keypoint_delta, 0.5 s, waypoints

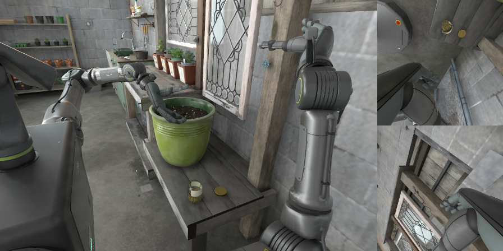R 262 21 604, -37 -13 92, 88 -37 30, 114, tips 18 -13 147, 25 124 148, 5 125 149, -15 125 145, -33 123 122. L -17 291 805, 97 0 -26, 7 -96 26, 114, tips 18 13 147, 25 -124 148, 5 -125 149, -15 -125 145, -33 -123 122. Camera 868, 0 44 90, 100 -1 0

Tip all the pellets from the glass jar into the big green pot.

R500500500500500501500500501 L523550478501529610511436467
